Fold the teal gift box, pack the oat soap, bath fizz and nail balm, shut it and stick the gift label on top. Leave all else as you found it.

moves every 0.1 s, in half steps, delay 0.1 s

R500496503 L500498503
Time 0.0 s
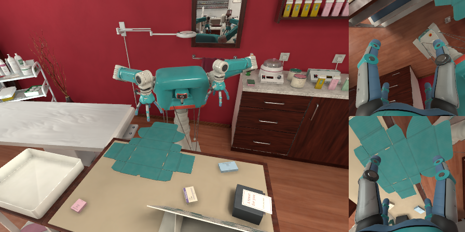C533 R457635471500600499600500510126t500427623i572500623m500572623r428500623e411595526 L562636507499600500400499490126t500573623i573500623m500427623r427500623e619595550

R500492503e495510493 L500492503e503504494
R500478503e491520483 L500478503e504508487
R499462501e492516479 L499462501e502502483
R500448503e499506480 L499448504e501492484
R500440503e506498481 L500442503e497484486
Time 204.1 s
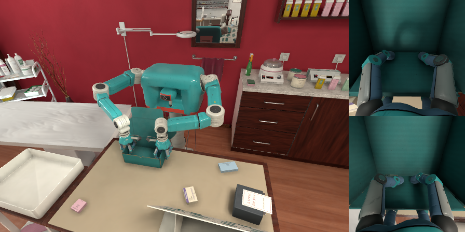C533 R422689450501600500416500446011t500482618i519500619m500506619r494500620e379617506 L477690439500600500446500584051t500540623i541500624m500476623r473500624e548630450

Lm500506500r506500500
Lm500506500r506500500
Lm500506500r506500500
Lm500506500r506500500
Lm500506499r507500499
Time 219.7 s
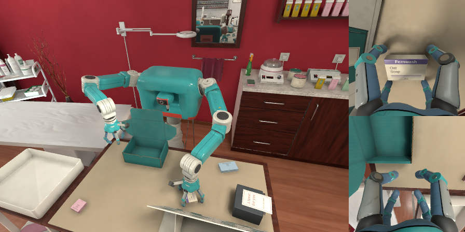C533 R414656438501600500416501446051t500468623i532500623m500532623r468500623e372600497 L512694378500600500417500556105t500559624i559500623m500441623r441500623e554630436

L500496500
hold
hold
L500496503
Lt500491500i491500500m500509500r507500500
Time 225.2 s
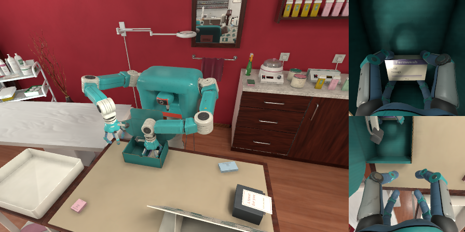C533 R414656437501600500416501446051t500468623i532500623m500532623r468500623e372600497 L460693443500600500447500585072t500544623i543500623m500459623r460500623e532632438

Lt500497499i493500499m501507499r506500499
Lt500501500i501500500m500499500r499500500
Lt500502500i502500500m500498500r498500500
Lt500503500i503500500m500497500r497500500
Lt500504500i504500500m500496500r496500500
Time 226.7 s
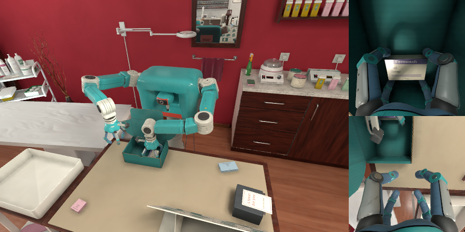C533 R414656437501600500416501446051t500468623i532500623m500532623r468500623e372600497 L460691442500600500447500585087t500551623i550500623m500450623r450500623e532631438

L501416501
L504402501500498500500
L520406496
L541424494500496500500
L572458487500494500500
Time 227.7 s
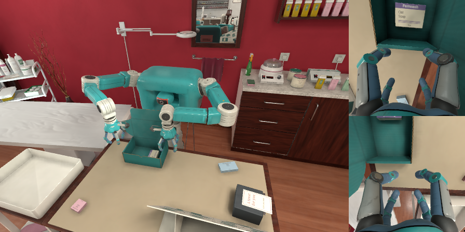C533 R414656437501600500416501446051t500468623i532500623m500532623r468500623e372600497 L491669436499600500438500579087t500551623i551500623m500450623r450500623e564618436

L605504480500490497500
L604506479499490499500
L604504479500492500500
L603504480500492500500
L603504480501490499500
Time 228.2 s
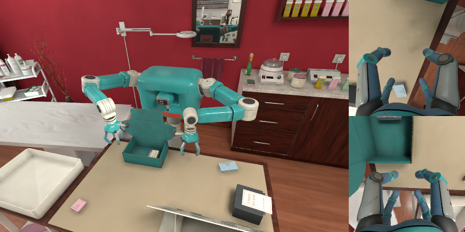C533 R414656437501600500416501446051t500468623i532500623m500532623r468500623e372600497 L519671430499600500432500573087t500551623i551500623m500450623r450500623e590616446

L604504479501490499500
L604504479500490500500
L605504480500490500500
L605504480500492500500
L604504479499492499500
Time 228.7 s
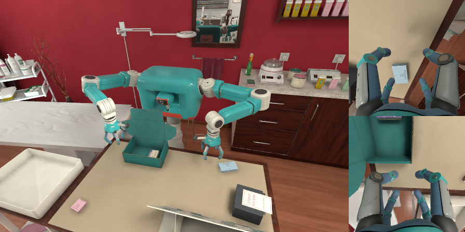C533 R414656438501600500416501446051t500468623i532500623m500532623r468500623e372600497 L548673424499600500426499567087t500551623i551500623m500450623r450500623e609610462

L604504479499490499500
L598504479500490500500
L562502489
L521498498
hold
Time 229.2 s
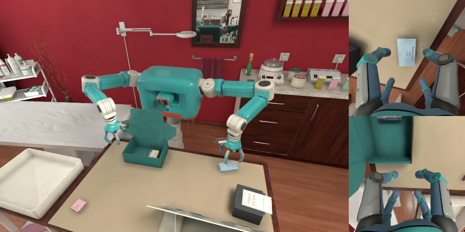C533 R414656438501600500416501446051t500468623i532500623m500532623r468500623e372600497 L567674419499600500422499562087t500551623i551500623m500450623r450500623e616606471

L500496500
L501502501t500504500i504500500m500496500r495500500
L499520501t500511500i511500500m500489500r489500500
L494540503500498500500
L494548503r493500500
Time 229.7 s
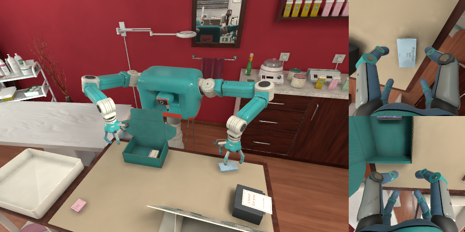C533 R414656438501600500416501446051t500468623i532500623m500532623r468500623e372600497 L566679419500600500421500562105t500559623i559500623m500442623r441500623e615608470

L497550503500498500500
L499548501
L500546503m500499500
L500538503
L500530503
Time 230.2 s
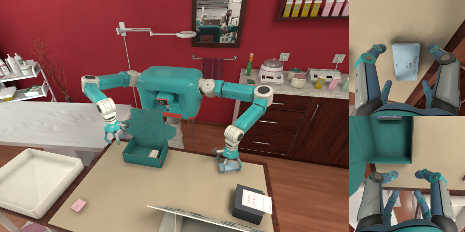C533 R414656438501600500416501446051t500468623i532500623m500532623r468500623e372600497 L566692420500600500421500561110t500562623i561500623m500439623r439500623e614614468

L499516501
hold
hold
L501496501
Lt500495500i495500500m500504500r504500500
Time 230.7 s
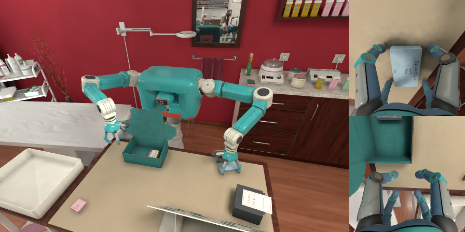C533 R414656438501600500416501446051t500468623i532500623m500532623r468500623e372600497 L566694420500600500421500561109t500561623i561500623m500439623r439500623e614615467

Lt500487500i487500500m500512500r512500500
Lm500512500r512500500
Li488500500m500512500r512500500
Lt500496500i489500500m500512500r512500500
Lt500497500i495500500m500505500r505500500
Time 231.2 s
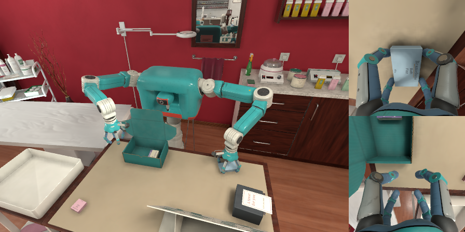C533 R414656438501600500416501446051t500468623i532500623m500532623r468500623e372600497 L566694419500600500421500561082t500549623i546500623m500453623r453500623e614615468

Lt500495500i501500500m500499500r499500500
Lt500499500i491500499m500509499r510500499
Lt500493500i479500497m500521497r521500497
Lt500486498i471500493m500529493r529500493
Li475500494m500527494
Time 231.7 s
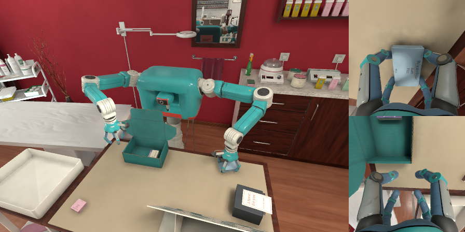C533 R414656437501600500416501446051t500468623i532500623m500532623r468500623e372600497 L566694419500600500421500561078t500547623i542500623m500456623r455500623e614615468

Lr527500494
hold
hold
L500466503
L499434501
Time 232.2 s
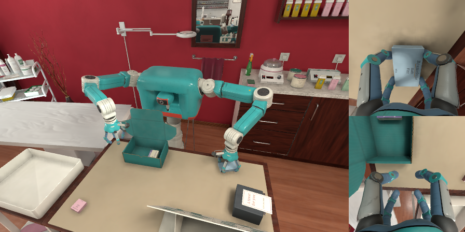C533 R414656437501600500416501446051t500468623i532500623m500532623r468500623e372600497 L566690420500600500421500561077t500547623i542500623m500456623r455500623e614614468

L496410502
L482402505500502500500e497460506
L448430512500504500500
L414466519500508500500
L398486522500510500500
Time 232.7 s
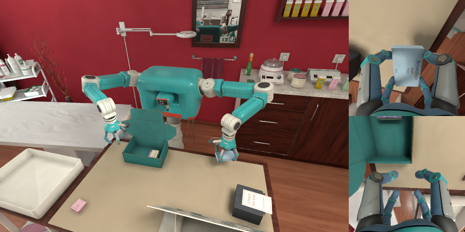C533 R414656438501600500416501446051t500468623i532500623m500532623r468500623e372600497 L552673422500600500424500564077t500547623i542500623m500456623r455500623e612608466

L393490524500510500500
L391488524500510500500m499525494
L393490524500510500500i476501494m499525494r527501494
L393490524500510500500i476501494m499526494r527501494
L395490525500510500500i476501494m498526494r527501494e417518442
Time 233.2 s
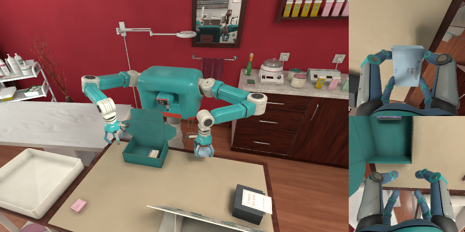C533 R414656437501600500416501446051t500468623i532500623m500532623r468500623e372600497 L523671429500600500430500571077t500547623i542500623m500456623r455500623e595616449

L393490524499510501500i476501494m498525494r527501494e412512448
L393490524499510501500i476501494m498525494r527501494e409510454
L393490524499510501500i476501494m498526494r527501494
L395492525501510501500i476501494m498526494r527501494
L393488524501510501500i476501494m498525494r527501494
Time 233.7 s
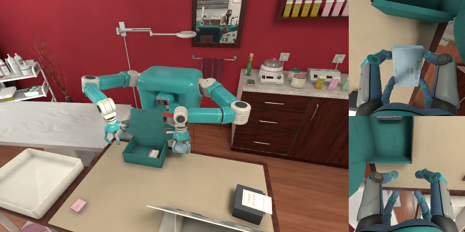C533 R414656437501600500416501446051t500468623i532500623m500532623r468500623e372600497 L497670434500600500436500577077t500547623i542500623m500456623r455500623e570619437

L395488525500512500500i476501494m498525494r527501494
L392488526499512501500i476501494m498525494r527501494
L393490524499510501500i476501494m498526494r527501494
L395490525500510500500i476501494m498526494r527501494
L403490522500510500500i476501494m498525494r527501494
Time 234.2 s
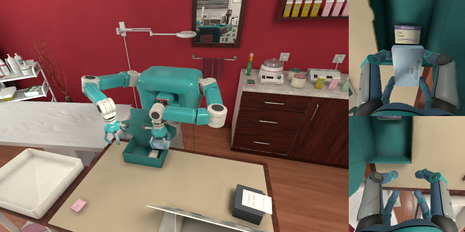C533 R414656437501600500416501446051t500468623i532500623m500532623r468500623e372600497 L468667441500600500444500583077t500547623i542500623m500456623r455500623e540619435

L440492515i476501494m497525494r527501494
Li476501494m497525494r527501494
Li476501494m497526494r527501494
L501498501499500501500i476501494m497526494r527501494
Li476502494m497525494r527502494
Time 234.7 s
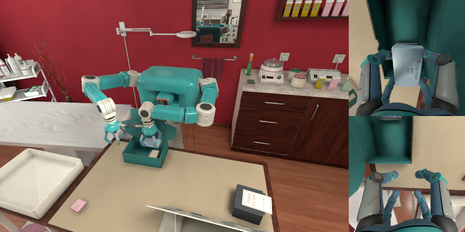C533 R414656437501600500416501446051t500468623i532500623m500532623r468500623e372600497 L460667443500600500447500585077t500547623i542500623m500456623r455500623e532618437

L500502503i476502494m497525494r527502494
L501530501i476502494m497525494r527502494
L501562501i476502494m497526494r527502494
L500580503i476502494m497526494r527502494
L500580503i476502494m497525494r527502494
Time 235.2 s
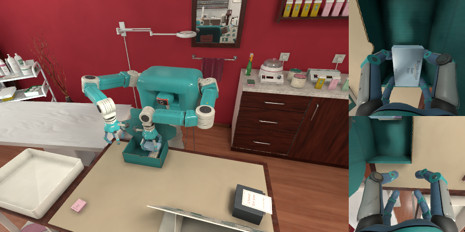C533 R414656437501600500416501446051t500468623i532500623m500532623r468500623e372600497 L460681443500600500447500584077t500547623i542500623m500456623r455500623e532625437

L500558503i476502494m496525494r527502494
L501534501i476502494m496525494r527502494
L501512501i476502494m496526494r527502494
L500502503i476502494m496526494r527502494
Li476502494m496525494r527502494
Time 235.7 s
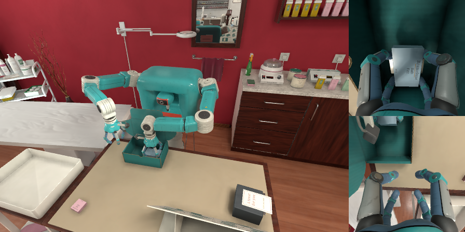C533 R414656437501600500416501446051t500468623i532500623m500532623r468500623e372600497 L460688443500600500447500585077t500547623i542500623m500456623r455500623e532630438

Li476502494m496525494r527502494
Lt500490499i482502496m497519496r521502496
Lt500497500i494501500m499507500r507501500
Lt500501500i501500500m500499500r499500500
Lt500502500i502500500m500498500r498500500
Lt500503500i503500500m500497500r497500500
Lt500504500i503500500m500497500r496500500
Lt500506500i509500500m500493500r494500500
Lt500503500i507500500
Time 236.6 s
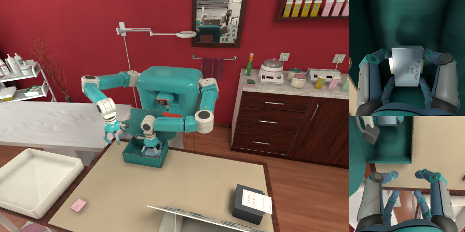C533 R414656437501600500416501446051t500468623i532500623m500532623r468500623e372600497 L460688443500600500447500584088t500553623i548500623m500451623r450500623e532630438

Lt500500499m500496500r498500500
Lt500499500i501500500m500499500
Lt500499500
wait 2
R477502481488522495500t500495500i505500500m500504500r496500500 L501484501
R455506461476542491500t500487500i513500500m500512500r488500500 L501466501
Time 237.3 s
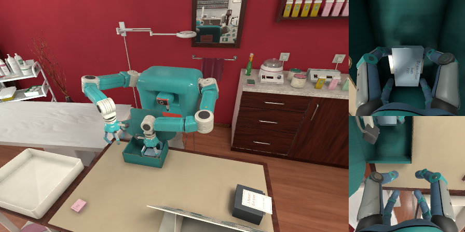C533 R412656436502600497413501451053t500467623i533500623m500533623r467500623e370600498 L460687443500600500447500584092t500553623i552500623m500447623r447500623e533629438

R443508453470550488500t500480500i521500500m500520500r480500500 L499444501
R444508454470552486500t500481500i520500500m500520500r480500500 L499426501
R446508453471552487500 L501416501
R446508453470550488500 L501422501
R446508453470550488500 L501450501
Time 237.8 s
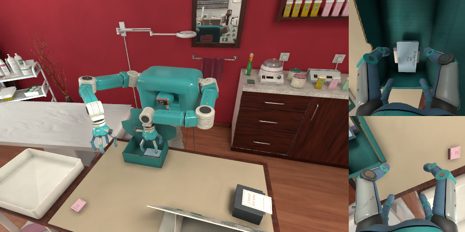C533 R397659422506595468400505496097t500444623i555500624m500555623r445500623e362604504 L460669443500600500447500585092t500553623i552500623m500447623r447500623e533619437

R446508453470550488500r499500500
R447510454470550488500
R449508452470552488500
R446508453470552488500
R447508451470552488500
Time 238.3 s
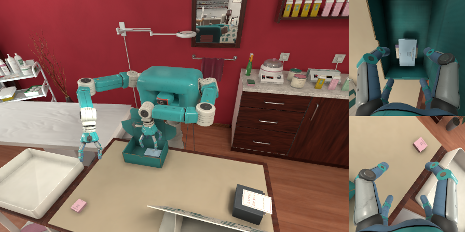C533 R384661409496583445408519535099t500444623i556500623m500556623r444500623e360609506 L460667443500600500447500585092t500553623i552500623m500447623r447500623e532618437

R447510451471552487500
R448508450471550487500
R449508452470550488500
R449508452470552488500
R448508450470552488500
